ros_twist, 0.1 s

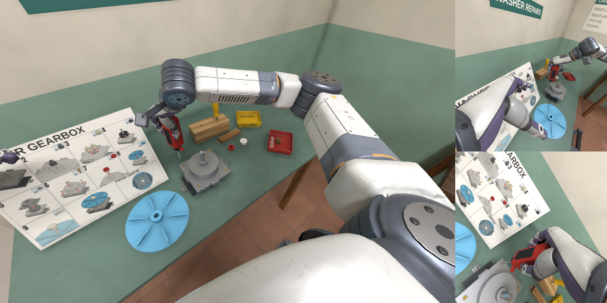R 567 -68 231, 7 -12 -99, 87 49 0, 36, tips 17 21 124, 21 72 126, 4 72 126, -13 71 121, -28 68 109. L 479 279 328, -32 -66 -68, -87 49 -7, 96, tips 15 12 123, 21 -104 125, 4 -106 125, -13 -107 122, -28 -104 102. Base. Head -28 48. Camera 120 -37 597, 59 -31 -74, -47 -88 0

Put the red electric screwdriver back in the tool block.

right_twist: {linear: {x: 0.050, y: -0.036, z: 0.078}, angular: {x: 0.01, y: 0.01, z: -0.09}}
right_gripper: {position: 0.021}
right_thumb: {thumb_x: -0.001, thumb_y: 0.020, thumb_z: -0.010}
right_index: {index_x: 0.000, index_y: 0.000, index_z: 0.000}
right_middle: {middle_x: 0.000, middle_y: 0.000, middle_z: 0.000}
right_ring: {ring_x: 0.007, ring_y: -0.010, ring_z: -0.008}
right_little: {little_x: 0.000, little_y: 0.000, little_z: 0.000}
left_twist: {linear: {x: 0.000, y: 0.000, z: 0.000}, angular: {x: 0.00, y: 0.00, z: 0.00}}
left_gripper: {position: 0.096}
left_thumb: {thumb_x: 0.000, thumb_y: 0.000, thumb_z: 0.000}
left_index: {index_x: 0.000, index_y: 0.000, index_z: 0.000}
left_middle: {middle_x: 0.000, middle_y: 0.000, middle_z: 0.000}
left_ring: {ring_x: 0.000, ring_y: 0.000, ring_z: 0.000}
left_little: {little_x: 0.000, little_y: 0.000, little_z: 0.000}
cmd_vel: {linear: {x: 0.000, y: 0.000}, angular: {z: 0.00}}
head: {pan: 0.00, tilt: 0.00}
